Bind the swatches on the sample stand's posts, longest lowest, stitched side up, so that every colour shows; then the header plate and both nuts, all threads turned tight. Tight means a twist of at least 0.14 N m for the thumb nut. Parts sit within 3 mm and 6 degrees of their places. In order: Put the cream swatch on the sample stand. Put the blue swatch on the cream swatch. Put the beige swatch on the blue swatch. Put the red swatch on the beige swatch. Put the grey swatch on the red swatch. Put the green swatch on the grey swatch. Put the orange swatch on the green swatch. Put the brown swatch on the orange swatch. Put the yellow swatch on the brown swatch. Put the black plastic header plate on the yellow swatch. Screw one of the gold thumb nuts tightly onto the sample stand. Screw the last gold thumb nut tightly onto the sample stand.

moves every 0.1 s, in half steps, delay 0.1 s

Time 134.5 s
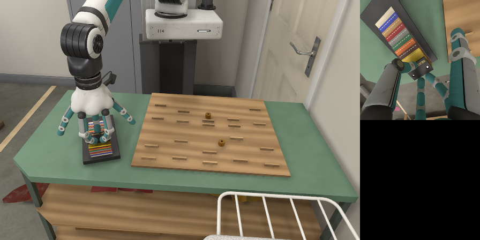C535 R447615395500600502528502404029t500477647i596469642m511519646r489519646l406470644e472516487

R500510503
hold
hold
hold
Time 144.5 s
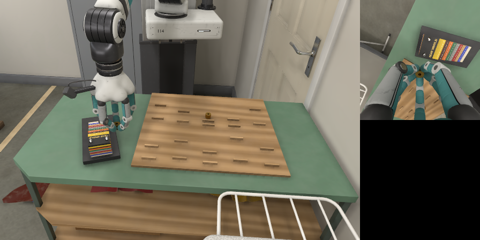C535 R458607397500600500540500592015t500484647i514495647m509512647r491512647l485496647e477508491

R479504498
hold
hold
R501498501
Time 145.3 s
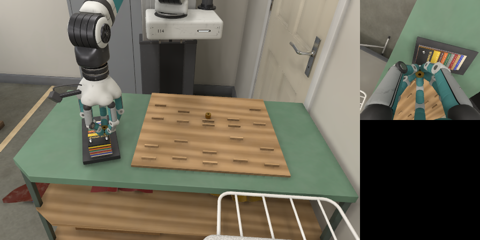C535 R452610396500600500541500591015t500484647i514495647m509512647r491512647l485495647e474511489

R500514503
R500512503
R500508503
R500506503
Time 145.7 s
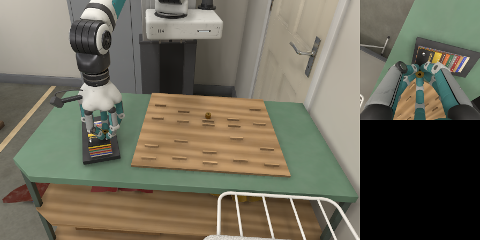C535 R452613396500600500541500591015t500484647i514495647m509512647r491512647l485495647e474512489

R500508503i489503494r508489493l513504493
R500510503i488504493m490489492
hold
Rt500509495i488503494
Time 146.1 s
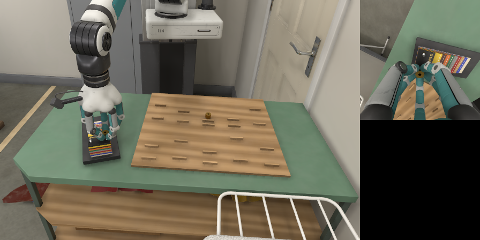C535 R452614396500600500541500591014t500484646i514495647m509512647r491512647l485495647e474513489

hold
hold
R500498503
R500488503
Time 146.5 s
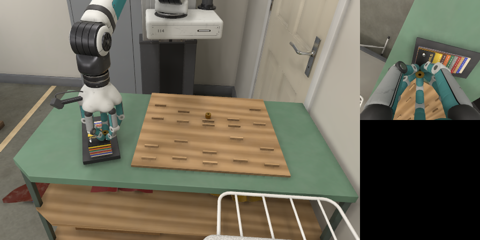C535 R452614396500600500541500591014t500484646i514495647m508512647r491512647l485495647e474513488

R500482503
R500478503
hold
hold
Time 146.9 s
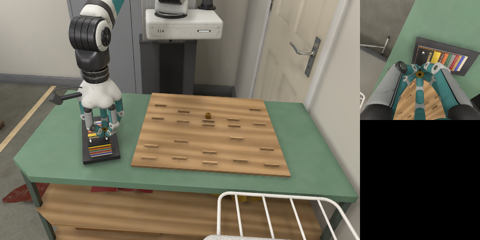C535 R452611397500600500541500591014t500484646i514495647m508512647r490512647l485495647e474511489

hold
hold
Rr509489492l513505492
R503496503
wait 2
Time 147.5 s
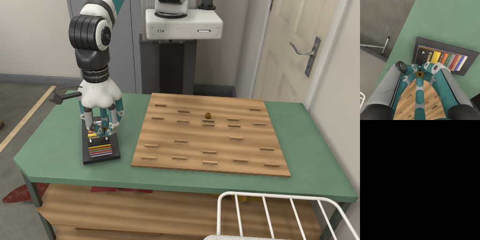C535 R452611397500600500541500591014t500484646i514495647m508512647r491512647l485495647e474511489

hold
R499502501
R500506503
R500510503
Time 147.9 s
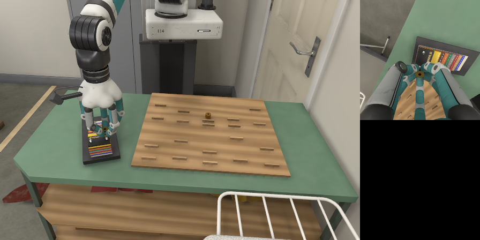C535 R452611397500600500541500591014t500484646i514495647m508512647r491512647l485495647e474511489

R501510501
R501508501
R500508503
R500508503
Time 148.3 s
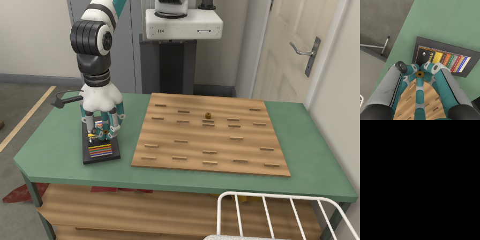C535 R453614396500600500541500591014t500484646i514495647m508512647r491512647l485495647e474512489

R500508503
hold
hold
hold
R499500501500528500500i487502493m491488492l513505493
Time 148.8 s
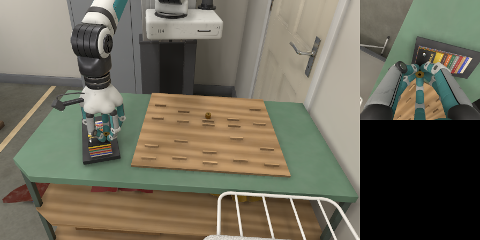C535 R453615397500600500541500591014t500484646i514495647m508512647r491512647l485495647e474513488

R499500501500558500500
R499500501500580500500
R499500501500594500500
R499500501500602500500i489505494m489490492r507488493l514502493
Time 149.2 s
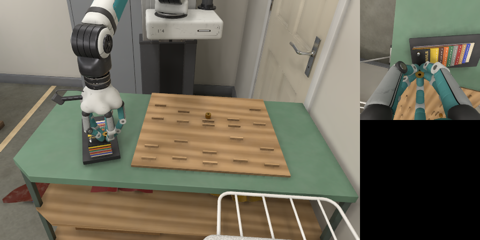C535 R453615397500600500572500569014t500484646i514494647m510511647r492513647l485497647e474513488

R499500501500604500500
R499500501500604500500
R499500501500604500500
R499500501500604500500m488490492l514501493
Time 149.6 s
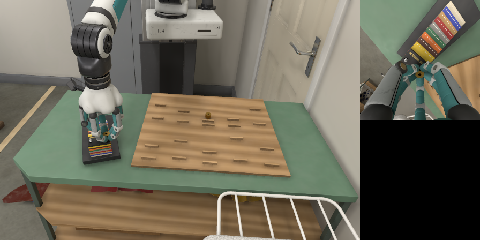C535 R453615397501600500600499499014t500484646i514494647m510511647r491513647l485496647e474513488

R499500501501604501500
R497500503501604501500t500509496i489505493
R497500503500604500500
R497500503500604500500
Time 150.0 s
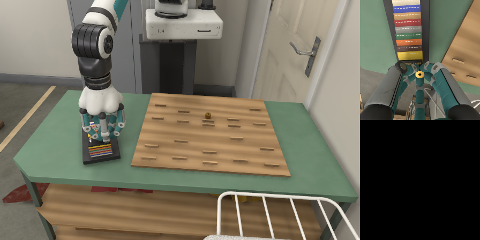C535 R453615396500600500569500428014t500484646i514495647m509512647r491512647l485496647e474513488

R497500503500604500500
R498500504500604500500
R498500504500604500500
R499500501500604500500
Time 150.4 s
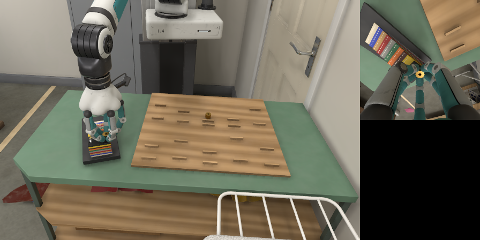C535 R453615396500600500497500400014t500484647i515496647m509512647r491512647l486495647e474513488

R499500501500604500500
R498500504500604500500
R498500504500602500500l513505493
R500500503500602500500
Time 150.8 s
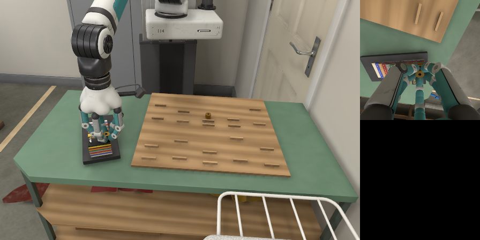C535 R453615396500600500427500432014t500484647i515496647m508512647r490512647l486494647e474513488

R500500503500604500500i487502494
R500500503500602500500
R500500503500602500500
R500500503500602500500
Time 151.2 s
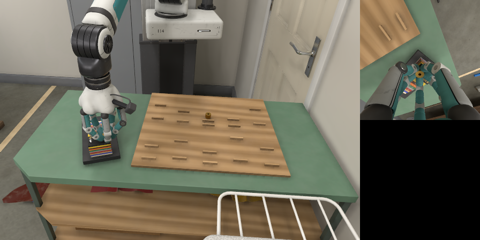C535 R453615396500600500400500504014t500484647i514495647m508512647r490512647l485495647e474513488

R500500503500602500500
R500500503500604500500
R500500503500604500500
R500500503500602500500
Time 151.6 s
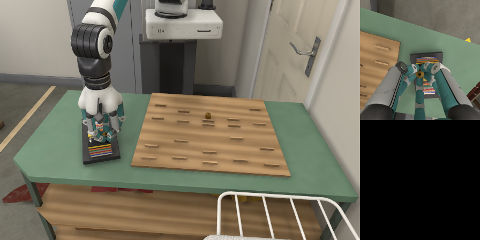C535 R453615396500600500433500574014t500484647i514495647m508512647r490512647l485495647e474513488

R500500503499602501500
R500500503499582501500
R501500501500542500500
hold
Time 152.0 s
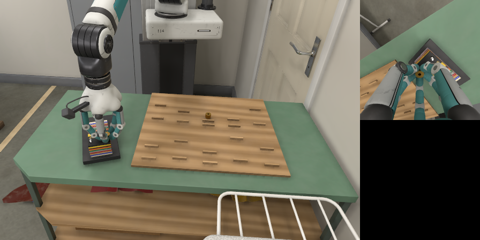C535 R453615397500600500499500600014t500484647i514495647m508512647r490512647l485495647e474513489

hold
Rt500508496i490503495m492491494r507492495l511504494
R499500501500496500500t500503499i496501498m497497498r503497498l504501498
R499500501500492500500t500499500i500499500m500501500r499500500l500499500
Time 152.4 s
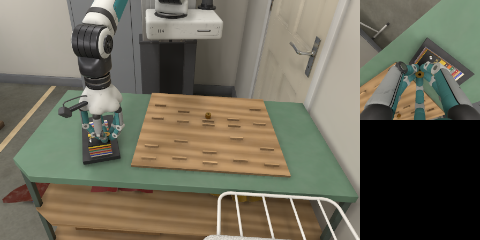C535 R453615397500600500504500600015t500484647i514495647m508512647r490512647l485495647e474513488

R500500503500484500500i501500500l499500500
R500500503500464500500t500499500i501499500m500500499r500500499
R501500501500442500500t500499500m501501500r500501500l499500500
R500498500500420500500t500497500i502499500m502502500r499503500l498500500
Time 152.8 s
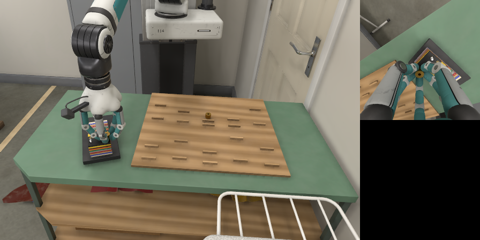C535 R452615397500600500490500599018t500482647i516495647m509513647r489513647l483494648e474513488

R499496501500406500500t500495499i506498499m505506499r497505499l495499499
R500498503500400500500t500497499i505499499m504504499r498504499l496499499
R500498503499398499500i503499500m502502500
R501498501499398499500i501500500l499500500
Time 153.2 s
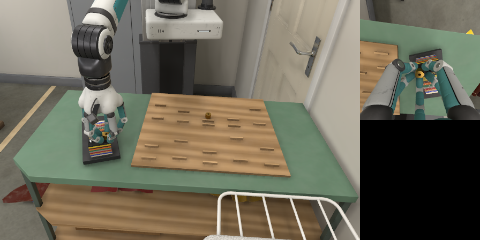C535 R452615397500600500429499571027t500478647i520493647m512517646r487516646l480494647e474513488

R499496501500398500500
R500498503500398500500
R500498503500400500500
R500498503500400500500
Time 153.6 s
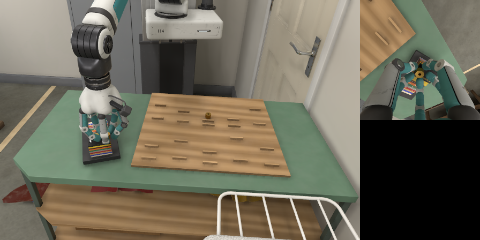C535 R453615397500600500400500500028t500478646i521493647m513518647r487518646l479494647e474513488

R500498500500398500500
R500498500500398500500
R500498503500398500500
R500498503500398500500
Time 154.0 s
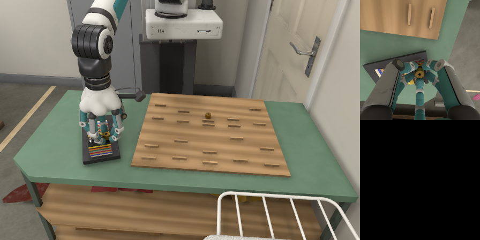C535 R452615396500600500429500429028t500478646i521493647m513518647r487518646l479494647e474513488

R500496503500400500500
R500498503500400500500
R500498503500398500500
R501498501500398500500
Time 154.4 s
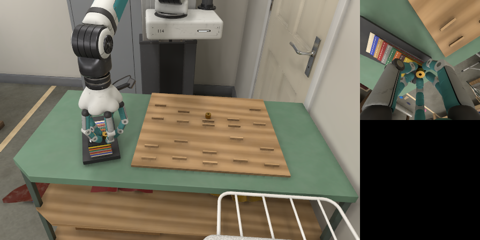C535 R452615397500600500499500400028t500478646i521493647m513518647r487518646l479494647e474513488

R501498501500400500500
R500498503500400500500
R499498501500398500500
R499498501500398500500
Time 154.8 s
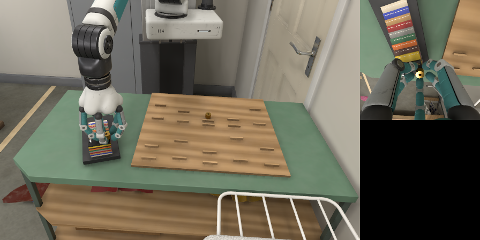C535 R453615397500600500570500428028t500478646i521493647m513518647r487518646l479494647e474513488

R500498503500398500500
R500496503500398500500
R501496501500400500500
R501498501500400500500
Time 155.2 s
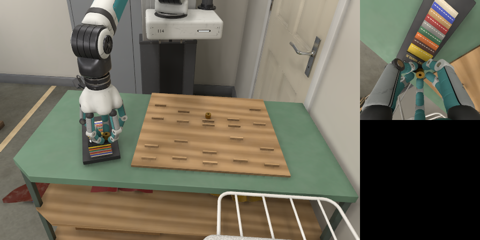C535 R452615397500600500600500499028t500478646i521493647m513518647r487518646l479494647e474513488

R500500503500398500500
R500498503500398500500
R500498503499398499500
R500498503499418499500
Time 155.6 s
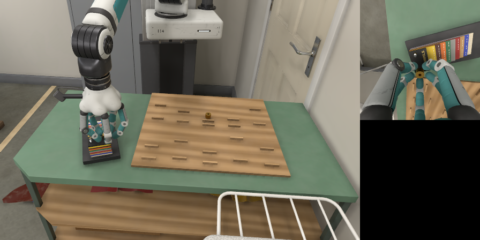C535 R453615396500600501572500570028t500478646i521493647m513518647r487518646l479494647e474513488

R499498501499460501500
hold
R501496501500500500500
hold
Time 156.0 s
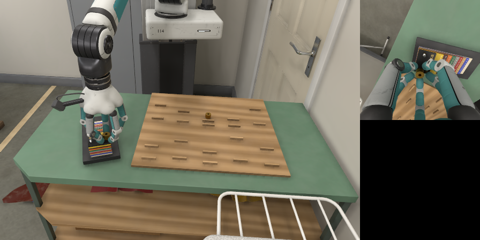C535 R452615396500600500541500591028t500478646i521493647m513518647r487518646l479494647e474513488

R500498503
Rt500503500i497501500m498497500r502498500l503501500
Rt500505500i495502500m497495500r503497500l505501500
R500498503500502500500m496495499r503496500l505501500
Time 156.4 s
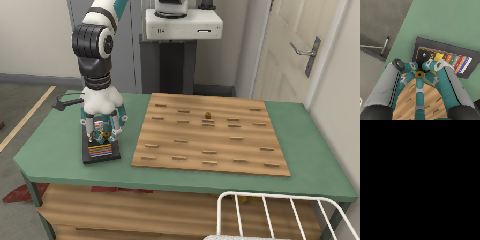C535 R453615396500600500541500591025t500480646i520494647m512517647r488517646l480494647e474513488

R500498503500504500500t500505500i495502500m496495499r503496500l506501500
R500498503500506500500t500505500i495502500m497495500r503496500l506502500
R499498501500510500500t500499500i495502500m500499500r503496500l501500499
R500498503500522500500t500503498i496501497m497496497r502497498l505502497
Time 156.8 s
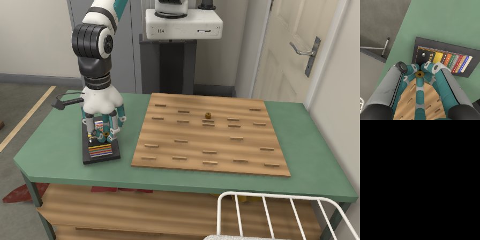C535 R453615396500600500545500589017t500484648i515495648m509513648r490514647l484495648e474513488

R500500503500544500500t500506496i492502494m494492494r505492494l510503494
R500500500500566500500t500510495i488504492m491489492r507489492l515504492
R500498500500586500500m492490493
R499498501499596501500l513503493
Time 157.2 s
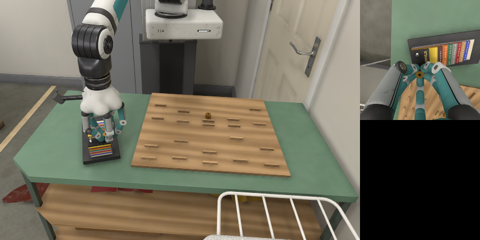C535 R453615397500600500576500565015t500484646i514495646m509512647r491513646l485496647e474513488

R500498503499600501500m491490493
R500498503500602500500
R499498501500602500500
R499498501500600500500
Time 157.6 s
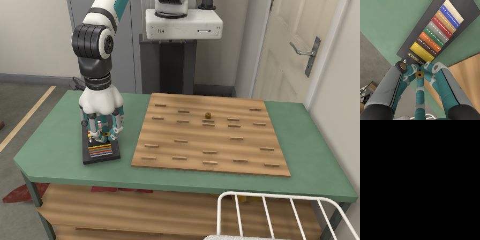C535 R453615397500600500600500493015t500485646i514496646m509512647r491513646l485495647e474513488

R499498501500600500500
R499498501500602500500
R499498501500602500500
R499498501500602500500r505489494
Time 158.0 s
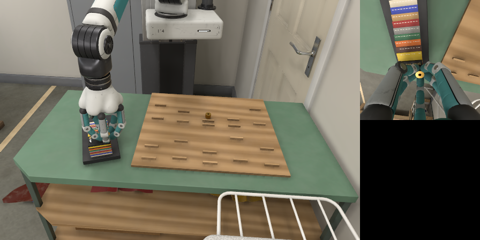C535 R453615396500600500566500425015t500485646i514496646m509512647r492513646l485495647e474513488

R500498503499602501500
R500498503499600501500
R499498501500600500500
R499498501499602499500
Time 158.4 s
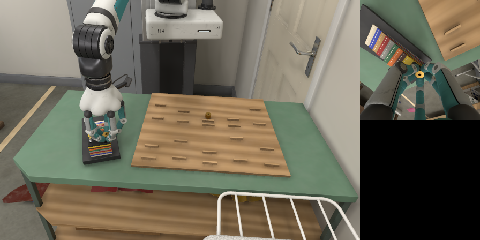C535 R453615396500600500495500400015t500485646i514496646m509512647r491513646l485495647e474513488

R500498503499602499500
R500498503500600500500
R500498503500600500500
R500498503500602500500
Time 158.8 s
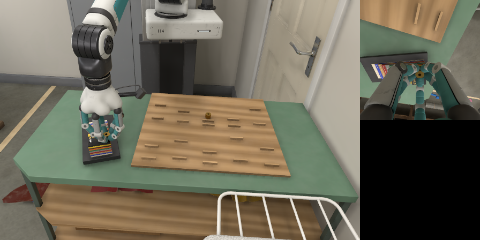C535 R453615396500600500426500433015t500484646i514496646m509512647r491513646l485495647e474513488

R500498503500602500500
R500498503500600500500
R500498503500600500500
R500498503500602500500
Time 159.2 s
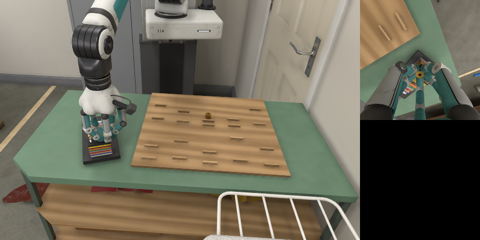C535 R453615396500600500400500504015t500484646i514496646m509512647r491513646l485495647e474513488

R500498503500602500500
R500498503500602500500
R500498503499602501500
R500498503499600501500
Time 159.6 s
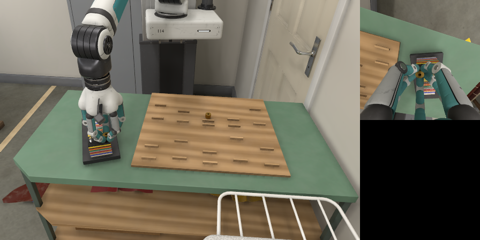C535 R453615396500600500432500574014t500484646i514496646m509512647r491513646l485495647e474514488

R501498501500600500500
R501498501500598500500
R501498501500566500500
R501498501500526500500
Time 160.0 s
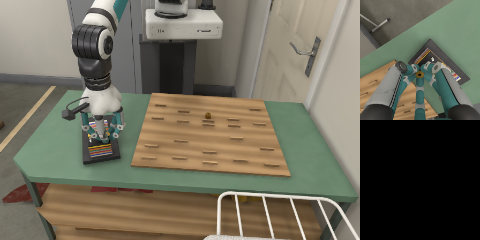C535 R453615396500600500498500600015t500484646i514496646m509512647r491513646l485495647e474513488

hold
hold
Rt500507496i490502495m492491493r505491494l510503494
R500498503500496500500t500503499i496501498m497496498r502496498l504501498
R500498503500492500500t500499500i501500500m501500500r500501500l499500500
